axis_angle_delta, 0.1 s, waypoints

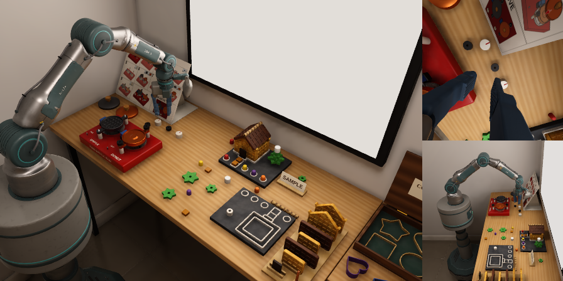R 666 86 119, -3 0 -100, 81 -58 -2, 33. Base. Camera -185 -1105 1139, 53 56 -63, 73 -68 0

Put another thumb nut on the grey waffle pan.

position: 2.5 0.4 -5.4; rotation: 0.01 -0.12 0.99 6.0
base: 0.0 0.0 0.0
